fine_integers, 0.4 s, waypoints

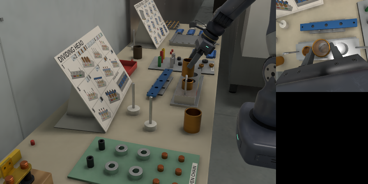R 378 -234 130, 50 9 -86, 17 -99 0, 51. Base. Camera 284 873 551, 25 -85 -46, -96 -28 -1
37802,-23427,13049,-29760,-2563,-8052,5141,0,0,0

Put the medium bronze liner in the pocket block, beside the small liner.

37730,-23463,12343,-29762,-2558,-8059,4166,5,-5,-4
